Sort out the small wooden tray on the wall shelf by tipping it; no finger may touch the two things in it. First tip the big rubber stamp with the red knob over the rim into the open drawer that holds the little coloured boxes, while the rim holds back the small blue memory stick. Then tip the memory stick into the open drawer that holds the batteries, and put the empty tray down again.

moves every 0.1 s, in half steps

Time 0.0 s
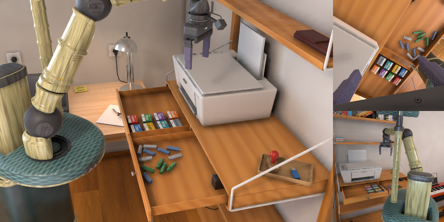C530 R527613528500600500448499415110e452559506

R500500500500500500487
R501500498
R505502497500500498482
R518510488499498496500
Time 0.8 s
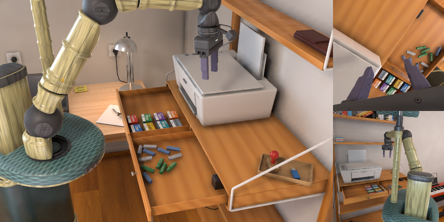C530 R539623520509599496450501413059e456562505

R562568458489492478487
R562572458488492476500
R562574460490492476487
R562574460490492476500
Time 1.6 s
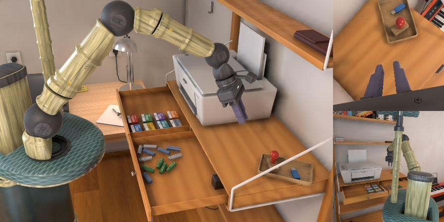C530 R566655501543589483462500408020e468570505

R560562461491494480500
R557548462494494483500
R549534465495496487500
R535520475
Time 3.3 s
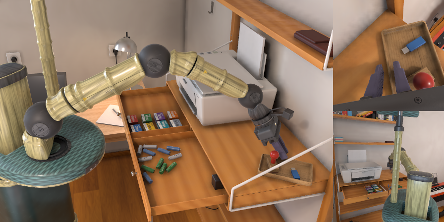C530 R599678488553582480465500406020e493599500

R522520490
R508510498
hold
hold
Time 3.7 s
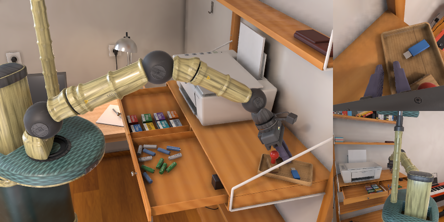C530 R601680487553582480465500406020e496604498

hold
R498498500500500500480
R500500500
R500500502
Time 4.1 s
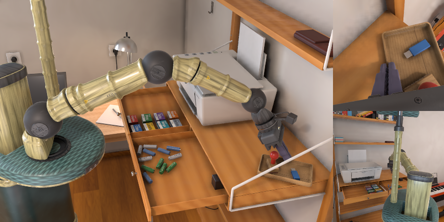C530 R601680486553582480465500406003e496604498

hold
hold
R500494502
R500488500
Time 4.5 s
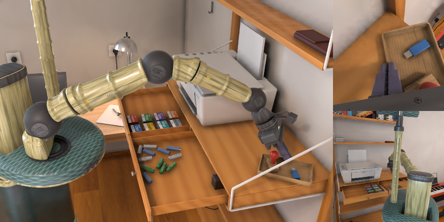C530 R601680487553582480465500406003e496604499

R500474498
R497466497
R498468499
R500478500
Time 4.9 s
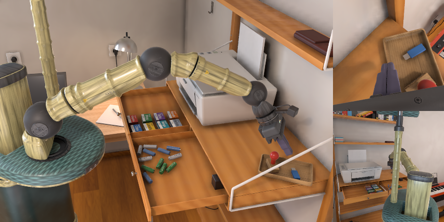C530 R601674487554582480465500406000e495601498

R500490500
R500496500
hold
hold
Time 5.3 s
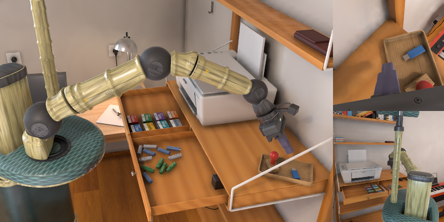C530 R601673487553582480465500406000e494601498

R500500500500500500520
hold
hold
R499498502
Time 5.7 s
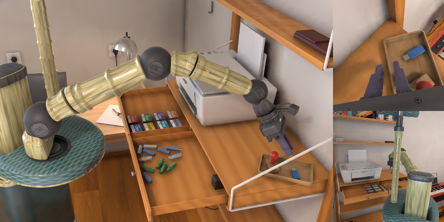C530 R601673487553582480465500406020e494601498

hold
R499500502500498500500
hold
R498510500
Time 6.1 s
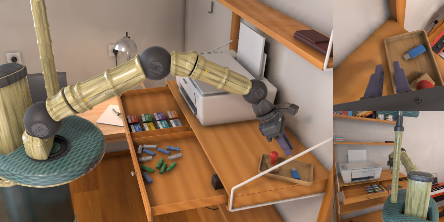C530 R601673487554582480466500406020e494601498

R498520500
R500530500
R500534500
R498528500
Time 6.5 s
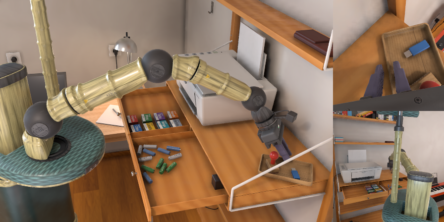C530 R600680487553582480466500406020e495603498

R498514500
R500504500
R500502500
hold
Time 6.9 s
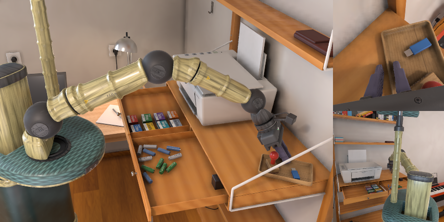C530 R600681487554582480466500406020e496604499

R500500500500500500480
hold
R498498500
hold
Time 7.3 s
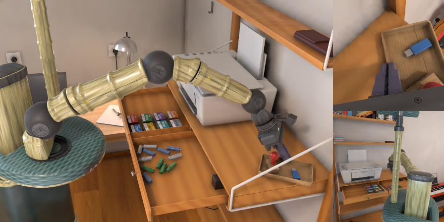C530 R601681487554582480466500406003e496604499

hold
R499492502
R500486500
R501474496
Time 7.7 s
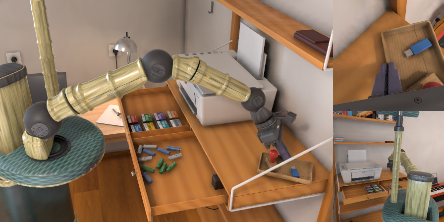C530 R600679488553582481466500406003e495603499

R501466496
R500468498
R498478500
R499488502
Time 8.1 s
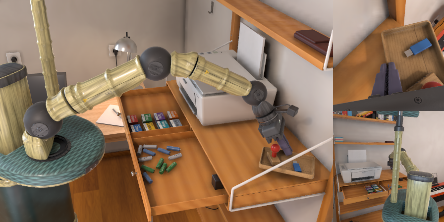C530 R600674487554582481466500406003e494601498

R499496504
hold
hold
R493498498
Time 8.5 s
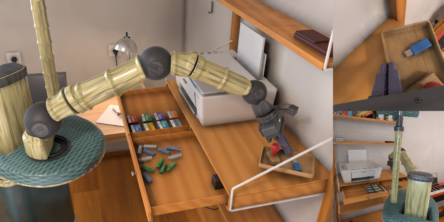C530 R600674487554582481466500406003e494601498

R483496496
R461492491
R439488486
R422482482
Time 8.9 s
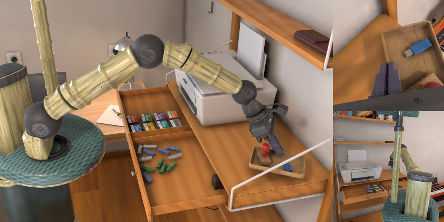C530 R590672485554582481466500406003e489592498

R410480485498500500500
R405478498
R407478516
R409480534
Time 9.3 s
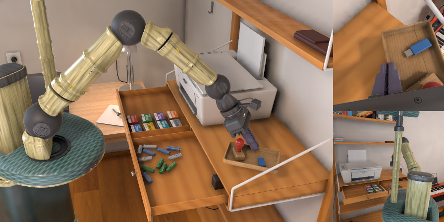C530 R570667486554582480466500406003e476576502

R408482547
R411484556500500500500
R412484560502498500500
R411486558504494501500
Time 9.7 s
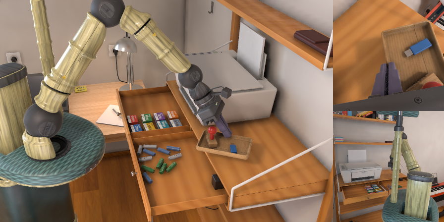C530 R550664499555582482467502406003e460566513

R411488556506492501500
R409488557508488498500
R407490557508482498500
R405490558508478498500
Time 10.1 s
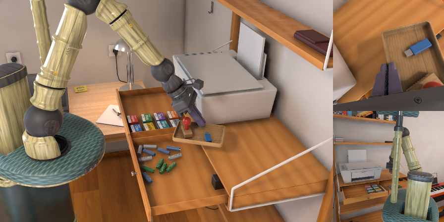C530 R530661512558581493478508403003e444558516

R406490555510476500500
R409492559510474500500
R414492562508474500500
R420492571508472500500
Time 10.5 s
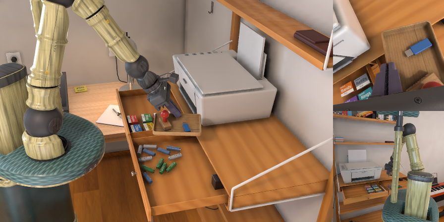C530 R510660525558581511497515401003e429552511

R432492578508468500500
R440494584506464501500
R442496590502462501500
R442498594500462502500
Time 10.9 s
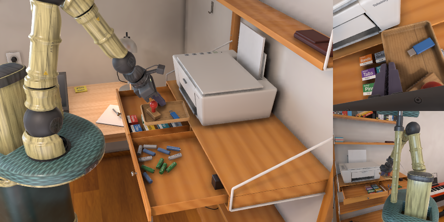C530 R497659544552580529524519405003e423550507

R444498592500462500500
R445498587500462500500
R447500587500464500500
R451500588500468500500
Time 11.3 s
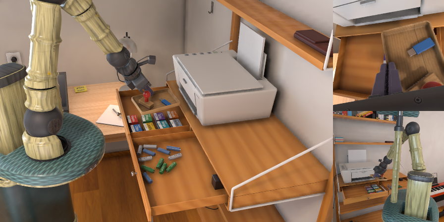C530 R486659564542580542549519415003e423550507

R454500591500472502500
R461500594500480502500
R466500599502488500500
R467500603
